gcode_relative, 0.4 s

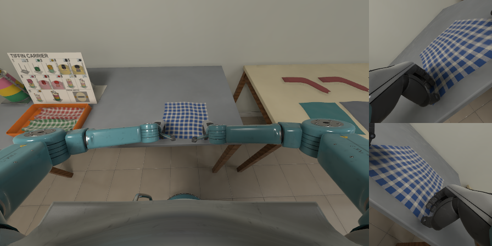R 462 -114 17, 0 -1 -100, 100 -4 0, 23, tips 15 28 124, 21 66 125, 4 66 125. L 466 121 17, 0 0 -100, -100 -5 0, 24, tips 14 -28 125, 21 -66 126, 4 -66 126. Base. Head 0 55. Camera 127 0 611, 57 0 -82, 0 -100 0

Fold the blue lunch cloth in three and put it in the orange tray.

T1 G91 G1 X0.6 Y0.2 Z-1.6 A0.0 B0.0 C0.0 S23.6
T2 G91 G1 X0.4 Y-0.6 Z-1.7
